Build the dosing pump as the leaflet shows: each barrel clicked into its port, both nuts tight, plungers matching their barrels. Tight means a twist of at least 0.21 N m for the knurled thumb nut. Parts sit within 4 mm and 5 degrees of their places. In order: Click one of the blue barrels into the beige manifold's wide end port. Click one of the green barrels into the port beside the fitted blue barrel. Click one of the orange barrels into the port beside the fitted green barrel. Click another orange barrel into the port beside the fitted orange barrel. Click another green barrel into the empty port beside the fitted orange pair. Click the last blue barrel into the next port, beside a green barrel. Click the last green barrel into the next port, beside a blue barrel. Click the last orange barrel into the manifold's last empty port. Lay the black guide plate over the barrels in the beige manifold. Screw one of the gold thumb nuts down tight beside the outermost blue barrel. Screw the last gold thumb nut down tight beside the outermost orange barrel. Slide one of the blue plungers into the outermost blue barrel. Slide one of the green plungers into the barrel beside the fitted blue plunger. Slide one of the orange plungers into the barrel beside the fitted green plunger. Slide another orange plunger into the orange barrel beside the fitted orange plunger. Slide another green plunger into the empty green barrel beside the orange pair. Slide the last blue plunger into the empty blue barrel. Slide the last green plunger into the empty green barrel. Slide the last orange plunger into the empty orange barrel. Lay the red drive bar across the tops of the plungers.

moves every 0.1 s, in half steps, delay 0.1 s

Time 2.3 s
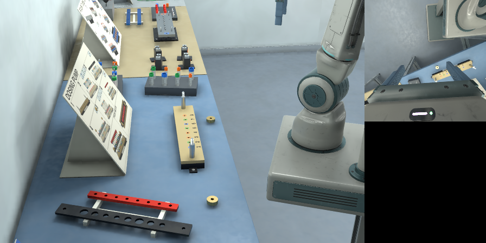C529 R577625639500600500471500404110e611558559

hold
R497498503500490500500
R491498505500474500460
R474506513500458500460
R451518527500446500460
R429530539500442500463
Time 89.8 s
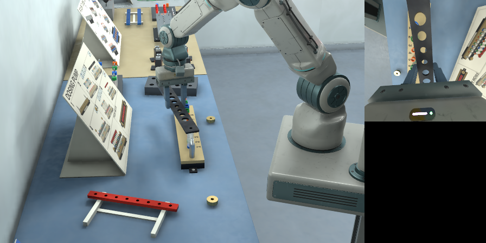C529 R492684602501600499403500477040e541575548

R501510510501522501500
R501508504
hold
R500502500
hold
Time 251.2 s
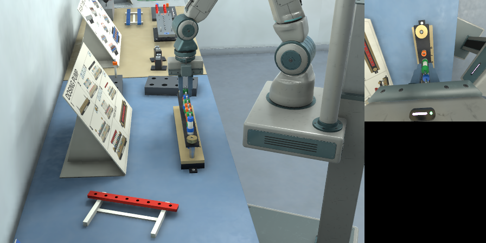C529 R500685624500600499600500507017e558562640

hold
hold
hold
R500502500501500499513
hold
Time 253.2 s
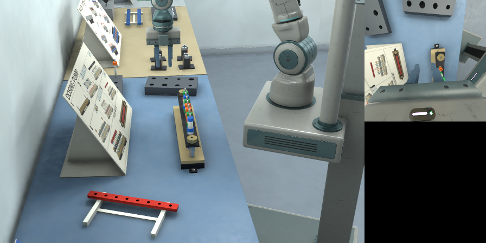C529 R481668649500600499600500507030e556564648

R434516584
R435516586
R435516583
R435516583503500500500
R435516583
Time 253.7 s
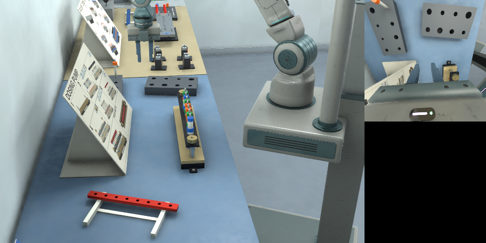C529 R463671672500600499600500507030e541575661

R435516583
R434516584
R434516584
R434514581501498501500
R435516577
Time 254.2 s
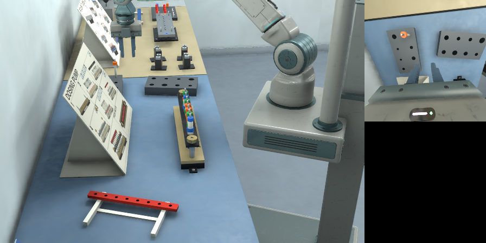C529 R446675694500600499600500506030e527593672

R438518572
R449522559
R469528537
R487530518503500500500
R494522505
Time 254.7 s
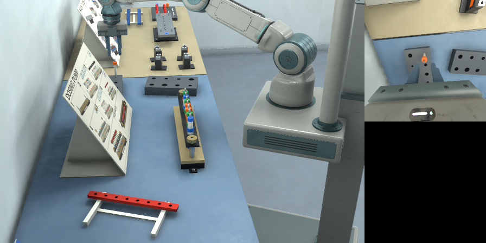C529 R432681712500600499600500507030e513619677

R497512500
R500504500
hold
R500500500
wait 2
R501516499
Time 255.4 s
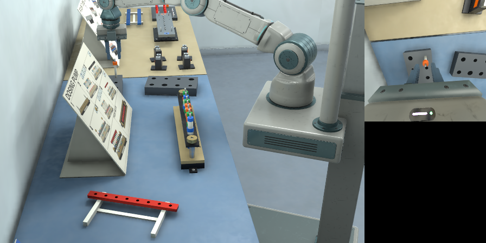C529 R432684713500600500600500507030e512621677

R501532499
R500540500
R500536500
R501526499
R501514501
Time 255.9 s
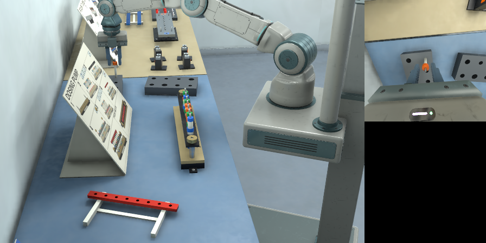C529 R432692712500600500600500507030e512623678

hold
R500502500
R499500499500500500470
hold
R500500500
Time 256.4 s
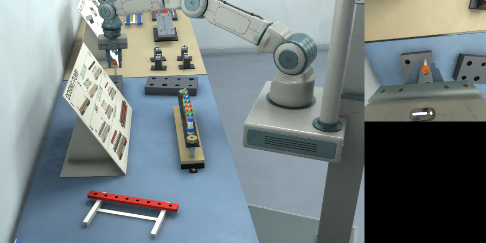C529 R432694712500600500600500507022e512623678

hold
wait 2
R500480500
R501458499
R502426496
R504404493
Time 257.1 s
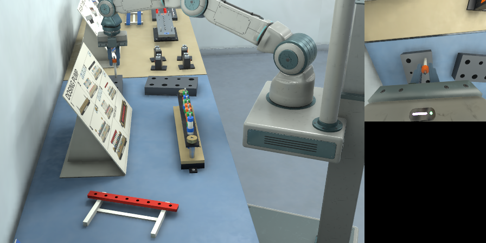C529 R432690712500600500600500507017e512622678

R516396482
R529402467
R548426446
R563452430497500500500
R572476422
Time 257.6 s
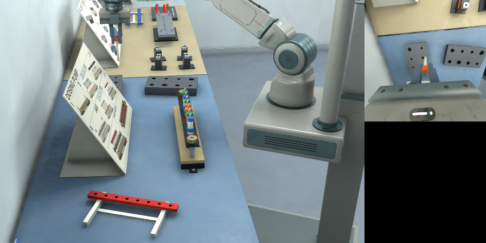C529 R438666705500600501600500507017e520603674

R573490418
R574498415499502499500e568424467
R574498415
R575498416
R574496415
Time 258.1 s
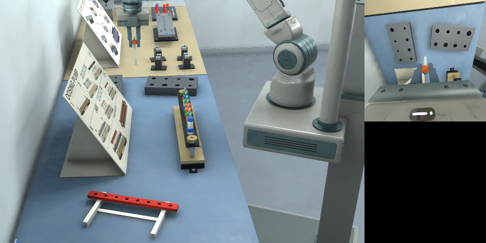C529 R457663682500600500600500507017e539579665

R572496413
R571496415
R572498416
R574496415497500500500
R572496413
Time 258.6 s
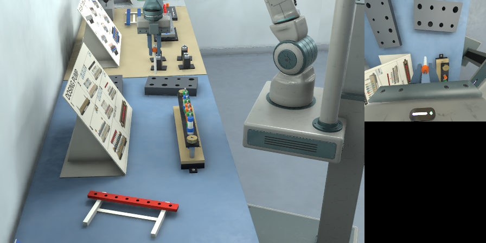C529 R476662659500600501600500507017e555566652

R571496415
R571498415
R568500420
R552508438
R532518461
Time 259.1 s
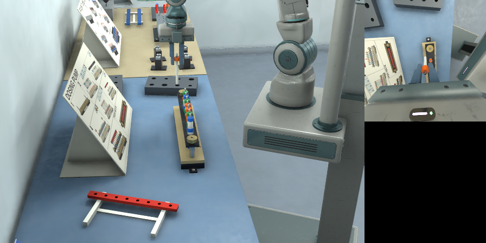C529 R496662636500600500600500507017e571559637

R515518484
R506512495
R500506500
hold
hold
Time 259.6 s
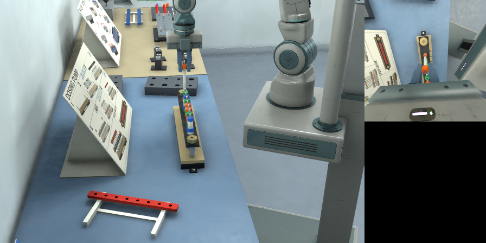C529 R500666631500600500600500507017e573558636

hold
hold
R500500500
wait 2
R500512500
R501524499
R499530499
R500530500
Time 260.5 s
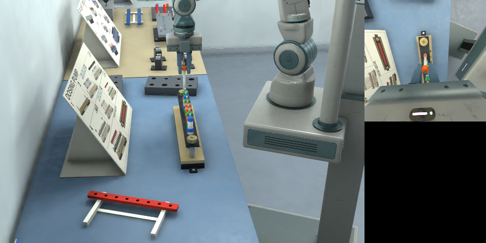C529 R500668631500600500600500507017e571559637

R500540500
R501552499
R501558499
R500556500
R501542501
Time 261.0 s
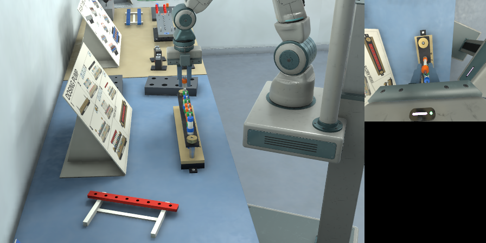C529 R500680631500600500600500507017e562561641

R500526500
R500512500
hold
hold
R501502501501500499513
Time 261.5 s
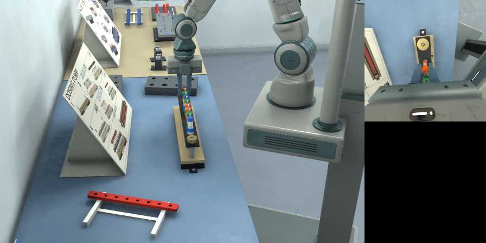C529 R500686631500600500600500507017e557563643

hold
R501502501500500500500
R500500500
R500488500
R500470500
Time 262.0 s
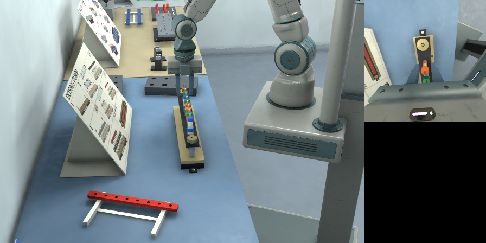C529 R500687631500600500600500507030e557563643

R499444496
R496416487
R488422464500492500500
R477458428500476500500
R468496404500466500510
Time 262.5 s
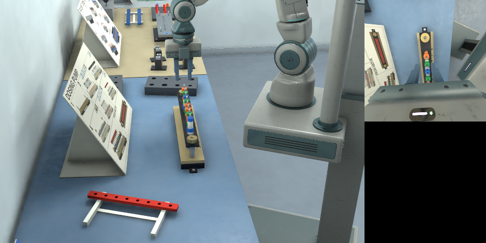C529 R498670626500600500599500511030e568559638

R467516394499466499500
R470522394499468499500
R470526394500468500500
R468526393500466500500
R468526393500466500500
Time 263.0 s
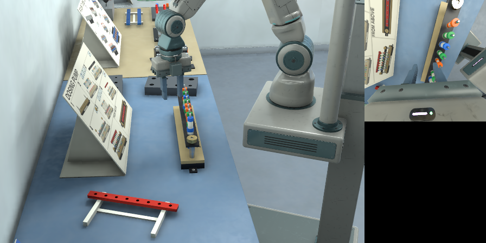C529 R490675597501600500591499542040e552565636

R467526394499468501500
R468526396499468501500
R470524394499466501500
R470526394500466500500
R468526393501468501500
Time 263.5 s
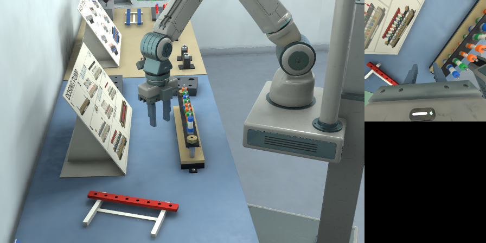C529 R481681569501600500574499568040e532576627

R467526394500468503500
R470524394499466501500
R471524396499466501500
R468526396499468501500
R468526393499468501500
